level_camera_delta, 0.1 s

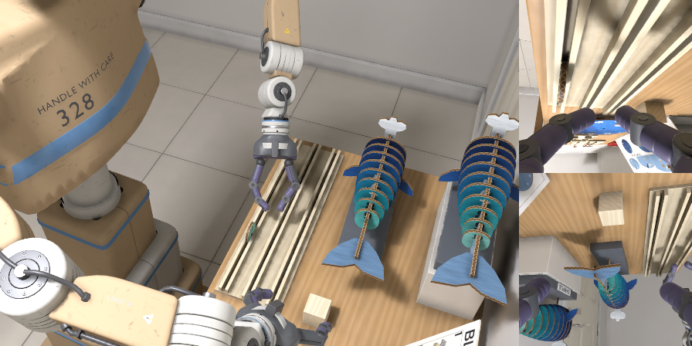R 59 799 458, 40 67 62, -84 0 55, 89, tips 0 -53 146, 0 53 146. L 33 922 783, -3 70 -71, 100 -1 -5, 15, tips 0 16 146, 0 -16 146. Base. Camera 1007, 0 73 69, 100 0 0

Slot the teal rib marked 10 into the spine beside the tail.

R500500500500500500499t500500500i500500500 L485507506500518501499t500500500i500500500 B500500500
